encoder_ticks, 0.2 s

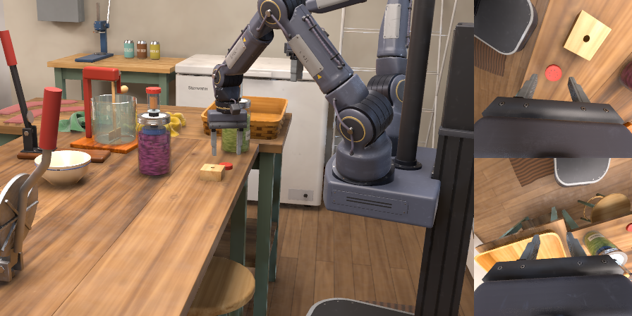R joints -54 7 -57 104 -15 72 1, 383 -279 232, 0 0 -100, 0 100 0, 54. L joints -16 42 0 97 -25 49 -22, 474 93 54, -1 0 -100, 83 56 -1, 62. Torso joints 453. Base. Camera -172 1571 530, 37 -88 -29, -92 -39 3
1437,2124,1400,3226,1876,2868,2064,54,1862,2527,2044,3155,1762,2611,1796,62,453,0,0,2048

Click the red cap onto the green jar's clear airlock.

1437,2124,1400,3226,1876,2868,2064,54,1860,2543,2037,3162,1751,2586,1803,62,453,0,0,2048
